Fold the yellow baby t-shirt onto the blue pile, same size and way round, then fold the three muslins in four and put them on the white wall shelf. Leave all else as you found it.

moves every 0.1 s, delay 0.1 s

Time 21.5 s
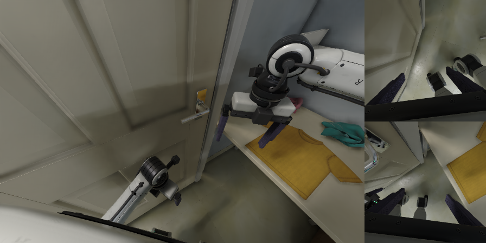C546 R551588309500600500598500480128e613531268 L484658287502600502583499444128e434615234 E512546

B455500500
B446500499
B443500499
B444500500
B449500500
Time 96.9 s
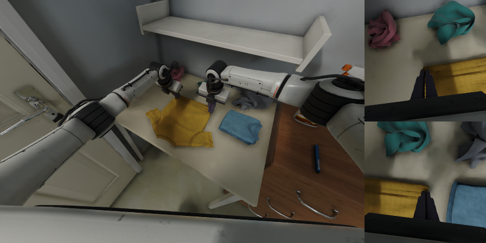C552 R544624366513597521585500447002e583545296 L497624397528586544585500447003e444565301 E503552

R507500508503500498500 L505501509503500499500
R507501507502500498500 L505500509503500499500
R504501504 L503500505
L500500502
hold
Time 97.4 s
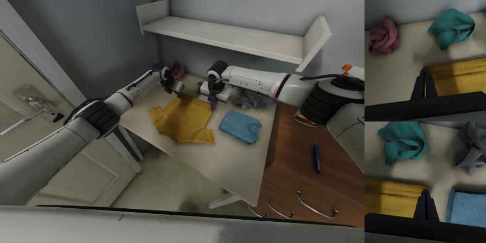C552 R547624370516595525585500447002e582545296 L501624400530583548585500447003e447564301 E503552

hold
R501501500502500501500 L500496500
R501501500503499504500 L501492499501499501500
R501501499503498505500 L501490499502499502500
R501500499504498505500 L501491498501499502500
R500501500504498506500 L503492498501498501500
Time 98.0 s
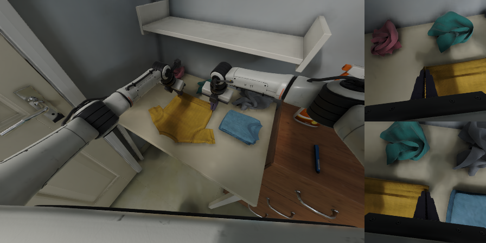C552 R547624371512595528585505448002e587545295 L501621400529582549585502448003e446564301 E503552

R500501500504498507500 L505493497502498501500
R500500500504497507500 L506495496502498503500
R500500500505497507500 L507496495502497504500
R500500499505497507500 L511496494503497504500
R500500499504497507500 L512497493503496504500
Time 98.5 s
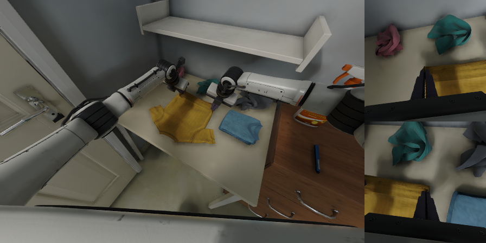C552 R547624371498593538586521454002e598547290 L504617398523582553587507451003e446564301 E503552

R499500500504498507500 L512498493503496505500
R499500501504498507500 L511500493502497505500
R500500501504497507500 L510503494502497504500
R500500500504497506500 L509506495503496504500
R500500499503498505500 L508508495502496504500
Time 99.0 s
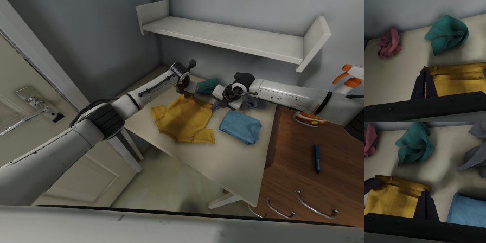C552 R547624371484588544585535460002e606549285 L510617395512580558589517458003e451565300 E503552

R500500500503499505500 L506508496502497504500
R500500500503499504500 L505508497502498503500
R500500500502499503500 L504508497502498502500
R500500500501499502500 L503507498
R500500500501499502500 L501507499501499502500
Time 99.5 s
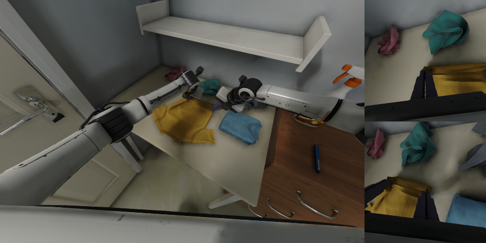C552 R547624370476584549583544465002e610551281 L513621392504578562590524463003e456567298 E503552

L500505499
hold
L500500500
hold
hold
hold
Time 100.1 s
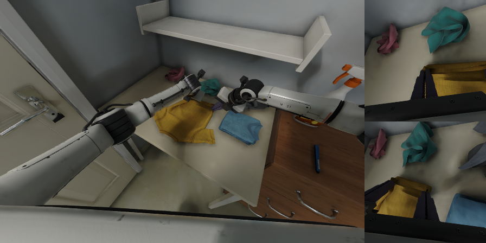C552 R547624370474583549582546466002e611551281 L514623392502578563590526464003e458567298 E503552

L501501500
L502503499500500500510
L503503499
L503501499500499500520
L503500498
L503499498500500500500
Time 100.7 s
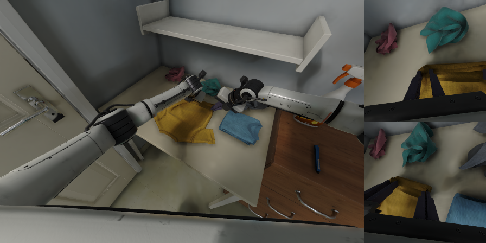C552 R547624370474583549582546466002e611551281 L515624391502578563590526465023e459567298 E503552

hold
hold
hold
L501489493500500500503
L501479486500501500505e484498505
R500500500 L496478485498503501500
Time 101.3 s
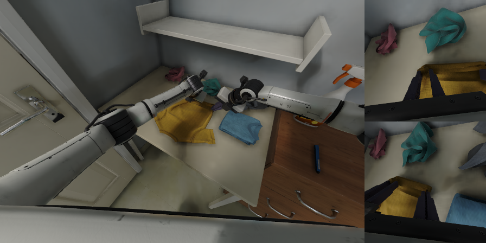C552 R547624370474583549582546466002e611551280 L516622390502578563590526465023e458568298 E503552

L490482486495504502506
L481483488492507503500
L472483491490509503500
L463485493489510503500
L457487495488511504500
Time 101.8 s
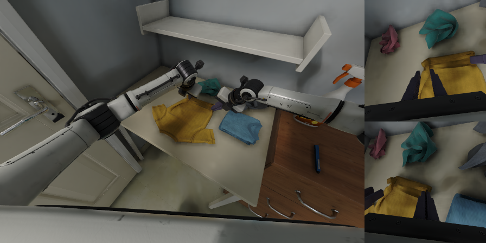C552 R547624370474583549582546466002e611551281 L510612383505583556586525455029e445565301 E503552

L455492495488512504500
L456497494488512504503
L459502494489510503500
L462506494491509502500
L464508495492508501500
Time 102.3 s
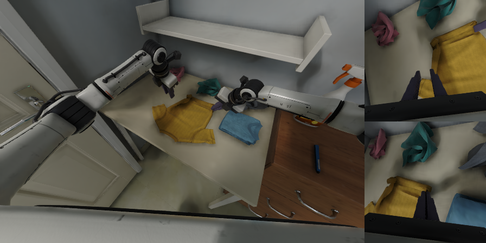C552 R547624370474583549582546466002e611551281 L485607379509594533570517431029e430560301 E503552

L467509496492507501500
L470511496493507501500
L474511497494506501500
L485507498
L495501500
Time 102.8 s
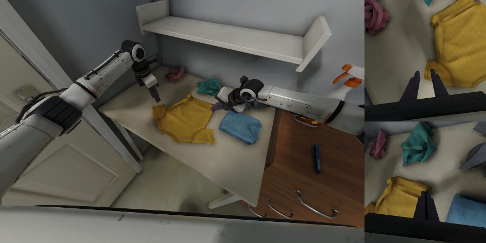C552 R547624370474583549582546466002e611551281 L467613377512598518559508420032e423559300 E503552

hold
L500500500
L500501499499501501500
L501505497498505502500
L502508495498509503500
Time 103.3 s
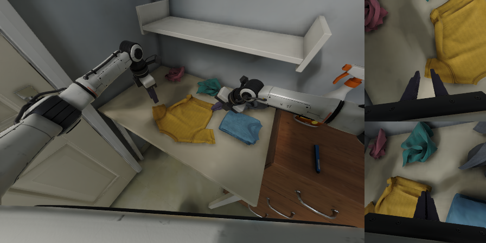C552 R547624370474583549582546466002e611551281 L466613377511598517558507419032e423559300 E503552

L502512494497511504500
L501516494496513505500
L501517495497511504500
L500517496498507503500
L499515498499504502500
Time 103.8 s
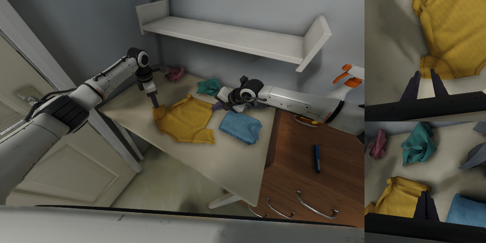C552 R547624370474583549582546466002e611551281 L466621374506599509539506408032e427559301 E503552

L500513499
L501508499
hold
L500499501500500500497
hold
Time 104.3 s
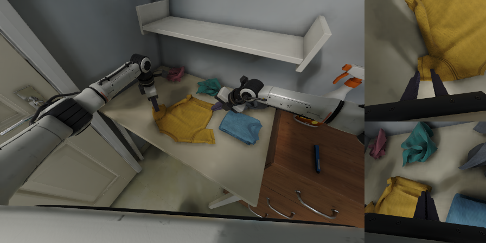C552 R547624370474583549582546466002e611551281 L466626373505600508537506407032e429561301 E503552

L500500500
hold
hold
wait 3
L500502500500500500503
L500503500
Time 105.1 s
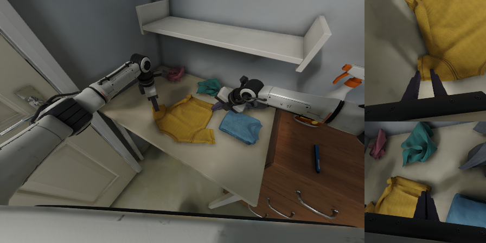C552 R547624370474583549582546466002e611551281 L466626373505600508537506407029e429561301 E503552

L500504501
L500503501
L501503500500500500497
L501504500500500500490
L500504500500500500490
L500503500501500500490
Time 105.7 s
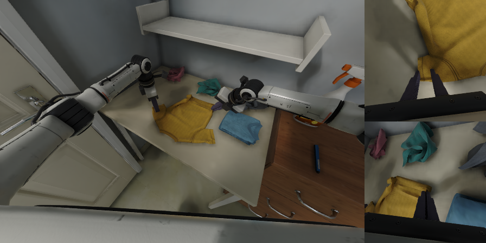C552 R547624370474583549582546466002e611551281 L466627374505600508537506407032e429561301 E503552

L500503500501500500497
L499503501500499500504
L500504501
L500504500500500500497
hold
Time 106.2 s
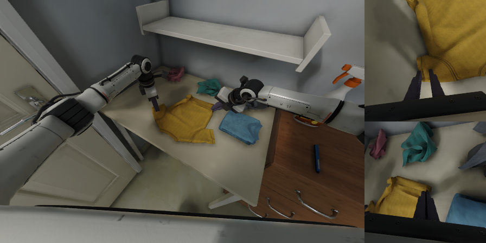C552 R547624370474583549582546466002e611551281 L466627374505600508538506408022e430561301 E503552

hold
hold
L499504500501500500493
hold
L499504501500500500500
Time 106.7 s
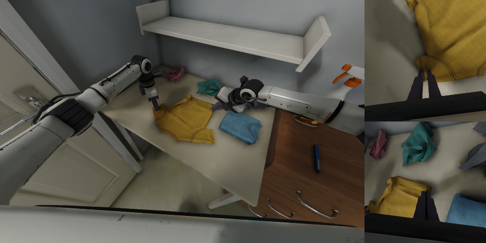C552 R547624370474583549582546466002e611551281 L467627373505599509537506407013e429562301 E503552

hold
L499504500500500500496
hold
hold
hold
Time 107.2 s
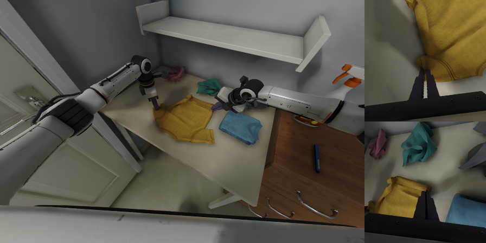C552 R547624370474583549582546466002e611551281 L467627374506599508537506407008e429562301 E503552

L499505500500500501495
hold
L499504500
hold
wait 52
L497498498500498500500
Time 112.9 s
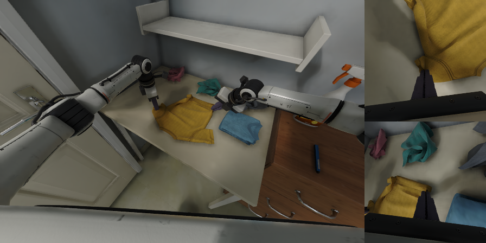C552 R547624370474583549582546466002e611551281 L467627374505600508537506407002e429562301 E503552

L494495496500496500500
L494492496499495499500
L495490495499495499500
L496489495500495500500
L497490495499495500500
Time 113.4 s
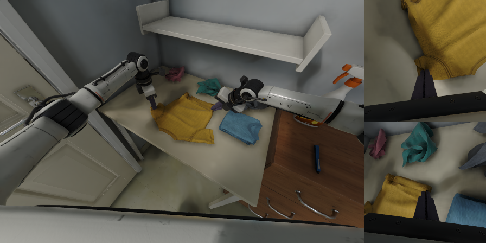C552 R547624370474583549582546466002e611551281 L464623371505600508544505410002e426562300 E503552

L497490496499495500500
L498490496499494500500
L499489494498493500500
L501488493497493501500
L504487492497492501500
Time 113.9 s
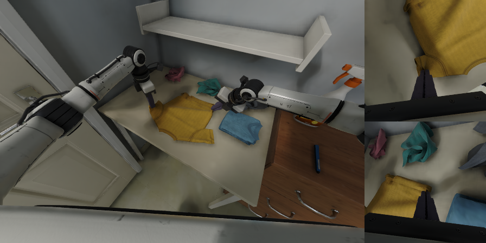C552 R547624370474583549582546466002e611551281 L463617368504600506554503416002e423561300 E503552

L507487491497492501500
L509488489497491502500
L510489488497491502500
L511491489497491501500
L512493490498491500500
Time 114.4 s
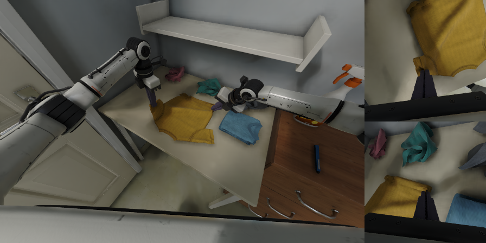C552 R547624370474583549582546466002e611551281 L467610363500600502568501426002e425559301 E503552

L513493489499491500500
L514494489499491500500
L516495489499491500500e502497501
L517496489499491500500e500494501
L516496489500491500500e501494502
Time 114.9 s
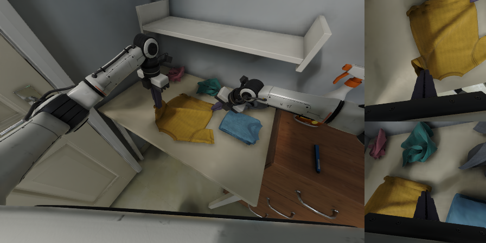C552 R547624370474583549582546466002e611551281 L475607357500600500580500439002e428559301 E503552

L516498488500491500500e501494502
L516500489501491501500e503498501
L516502490501491502500e505498501
L516505490501491502500e505496502
L515505491502492502500
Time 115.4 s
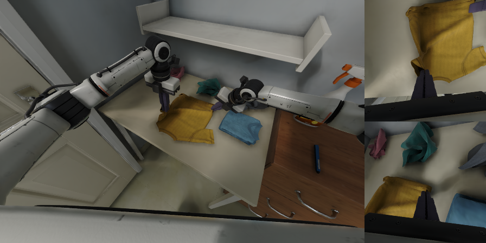C552 R547624370474583549582546466002e611551281 L484607350498600502589503454002e429556302 E503552

L514506491502492502500
L513507491502492502500
L512508492502492502500
L511508493501492502500
L510507494501493502500
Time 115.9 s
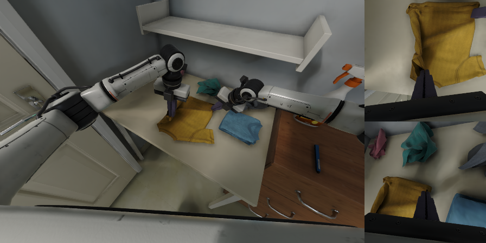C552 R547624370474583549582546466002e611551281 L492611346493600505595508469002e434558303 E503552

L508507495502494502500
L508508495502495501500
L507509496502495501500
L506510497502495501500
L506510497501495501500
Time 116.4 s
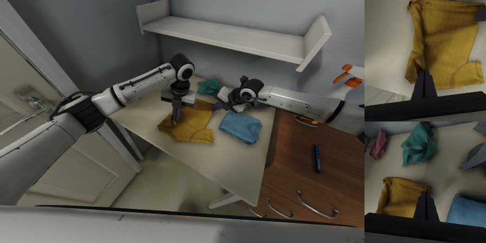C552 R547624370474583549582546466002e611551281 L496615343489599507597512481002e438561302 E503552

L506510497501496501500
L505511497502496501500
L504511497502496501500
L504509498501496501500
L503506499
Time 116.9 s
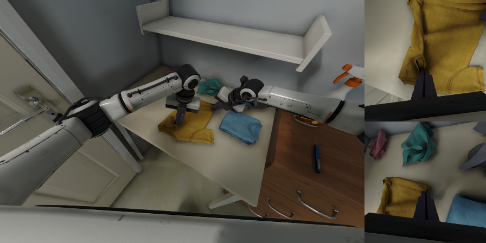C552 R547624370474583549582546466002e611551281 L499621341486599509598515489002e442564301 E503552

hold
hold
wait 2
L500502500
L500505499500500501516
L501505499
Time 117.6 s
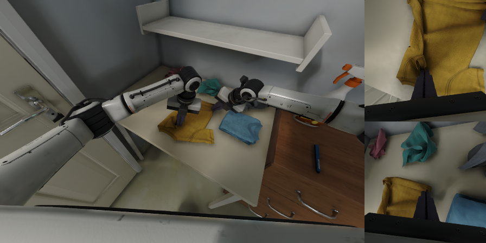C552 R547624370474583549582546466002e611551281 L500622341486599509598515490002e443565301 E503552

L502502500500500500522
L502500500
L503500500
L506500499
L510501499500499500504
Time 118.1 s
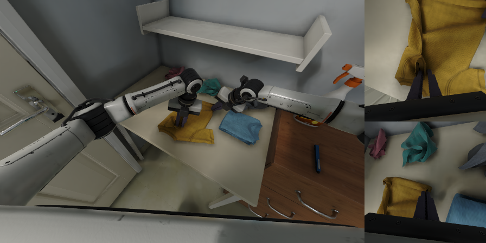C552 R547624370474583549582546466002e611551281 L501624341486599509598515490024e444565301 E503552

L512501499
L513500498
L513498498
L513497498
L507498499
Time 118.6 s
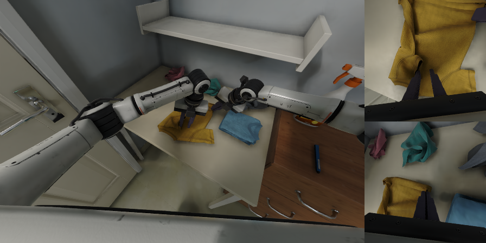C552 R547624370474583549582546466002e611551281 L507624340485599509598515491028e450564300 E503552

hold
hold
hold
hold
hold
R500500500496501498500 L508491497500500495503
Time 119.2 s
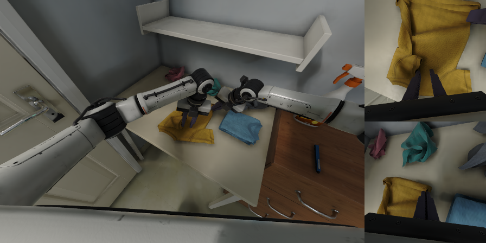C552 R547624370474583549582546466002e611551281 L509623340485599509598515491028e452564300 E503552

R500500501491502497500 L516482493499499490504e493497502
R499500501488502495500 L523482488498499487500e493499501
R500500500487502494500 L529486484498499486500
R500500499489502494500 L533493480499500487500
R500499500491502495500 L535499476500501488500
